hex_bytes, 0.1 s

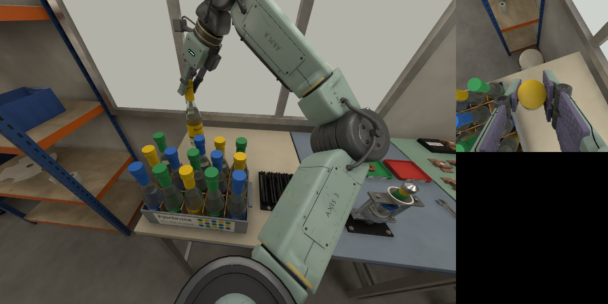R -125 162 474, -51 82 26, 45 0 89, 29. Base. Head 6 42. Camera 507, 0 67 74, 100 0 0

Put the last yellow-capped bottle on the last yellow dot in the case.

7E96E57FC8867F9753FEE800800800800800
